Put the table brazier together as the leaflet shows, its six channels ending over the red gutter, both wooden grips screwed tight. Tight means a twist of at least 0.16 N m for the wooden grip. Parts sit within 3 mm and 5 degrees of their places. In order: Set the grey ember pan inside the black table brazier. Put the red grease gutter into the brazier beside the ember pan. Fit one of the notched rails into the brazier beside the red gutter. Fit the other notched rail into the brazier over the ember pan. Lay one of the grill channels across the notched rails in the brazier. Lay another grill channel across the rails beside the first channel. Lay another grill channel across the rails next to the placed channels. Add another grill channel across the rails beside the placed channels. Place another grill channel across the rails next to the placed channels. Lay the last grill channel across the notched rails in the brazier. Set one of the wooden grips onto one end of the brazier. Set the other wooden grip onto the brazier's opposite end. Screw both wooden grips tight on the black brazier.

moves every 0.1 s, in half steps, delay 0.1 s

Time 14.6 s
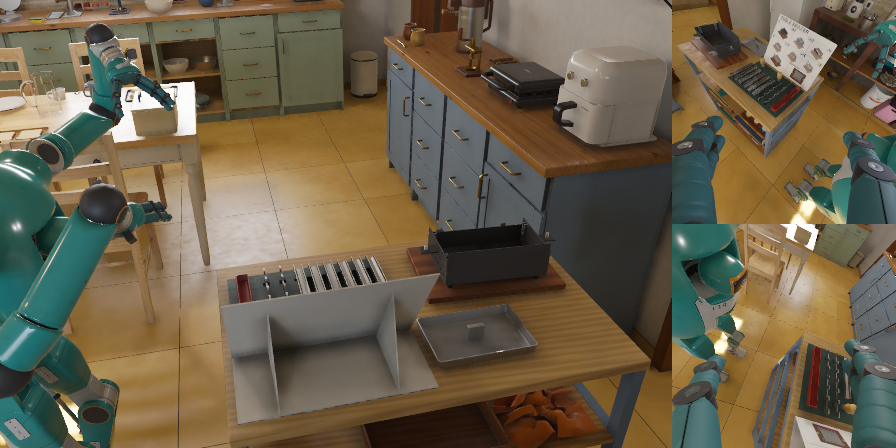C530 R394651507486566574583467545126t500425646i512574647m488574647e362663427 L376626622553564445436487424126t500575645i512426647m488426647e324652687

B507541473
B507540473
B507540472
B507540472
B507540473
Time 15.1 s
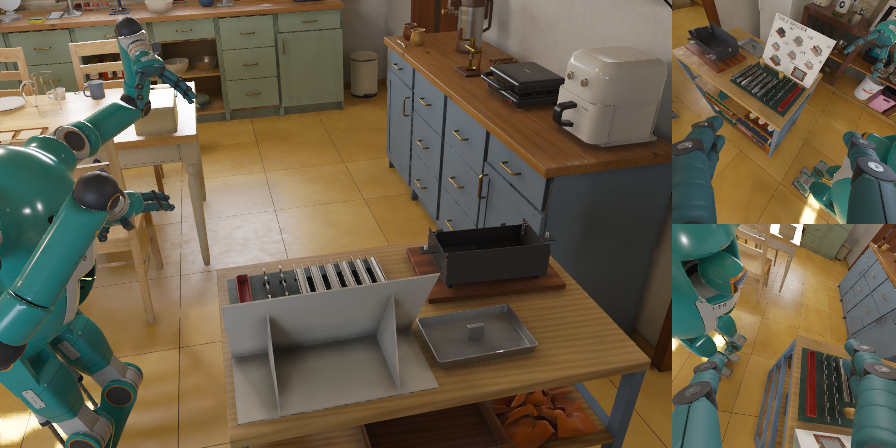C530 R392651518493566575587467537126t500425646i512574647m488574647e353663440 L385626634548564440429488430126t500575645i512426647m488426647e338652702

B507539473
B507539473
B507539474
B507539474
B507538474
